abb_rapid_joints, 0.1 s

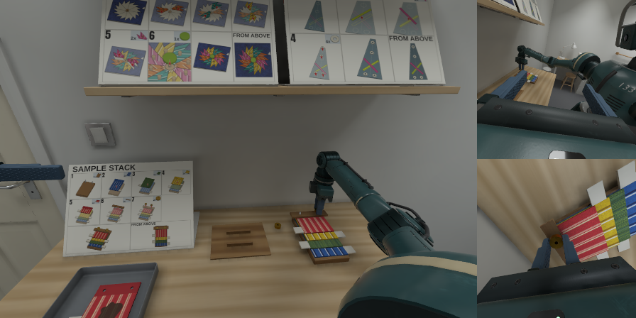R joints 39 60 -10 54 52 -101 108, 421 -641 69, -1 1 -100, -71 70 2, 25. L joints 57 23 -18 96 -52 88 -37, 397 61 414, -39 -92 -7, -92 39 3, 110. Torso joints 411. Base. Camera 106 -51 535, 76 -51 -39, -56 -83 0
T_ROB_R: MoveAbsJ [39.1,60.1,-10.0,53.5,52.2,-100.9,108.0], vmax, fine, tool0;
T_ROB_R: g_MoveTo 24.5;
T_ROB_L: MoveAbsJ [56.6,22.7,-18.1,96.3,-51.6,87.8,-36.8], vmax, fine, tool0;
T_ROB_L: g_MoveTo 110.0;
Set_torso [411.3];
Set_base [0.0,0.0,0.0];

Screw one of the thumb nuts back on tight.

T_ROB_R: MoveAbsJ [39.0,59.2,-8.6,53.2,50.4,-101.7,119.3], vmax, fine, tool0;
T_ROB_R: g_MoveTo 19.8;
T_ROB_L: MoveAbsJ [56.7,22.7,-18.2,96.3,-51.7,87.8,-36.7], vmax, fine, tool0;
Set_base [-0.1,0.1,0.0];
